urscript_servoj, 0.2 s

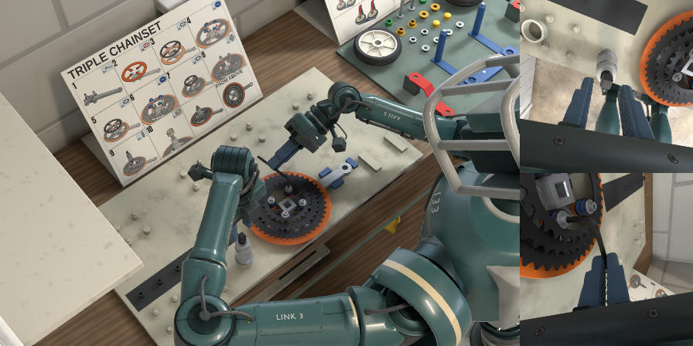R joints 37 15 -35 91 -107 65 43, 516 42 87, 19 86 -48, 0 49 87, 4. L joints 104 55 -98 112 -81 90 -122, 420 236 155, 0 0 -100, 3 -100 0, 30. Torso joints 361. Base. Camera -152 691 1347, 43 -39 -81, -71 -70 -4
servoj([0.6489, 0.2638, -0.6106, 1.5893, -1.8657, 1.1285, 0.7503]) # right
rq_move(245) # right
servoj([1.8120, 0.9670, -1.7120, 1.9565, -1.4221, 1.5776, -2.1364]) # left
rq_move(185) # left
set_torso([0.361])
set_base([0.000, 0.000, 0.0000])

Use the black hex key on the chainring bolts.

servoj([0.5863, 0.2919, -0.6140, 1.7097, -2.0421, 1.0561, 0.9500]) # right
rq_move(255) # right
servoj([1.8122, 0.9655, -1.7121, 1.9544, -1.4219, 1.5780, -2.1369]) # left
set_base([0.000, 0.000, -0.0001])
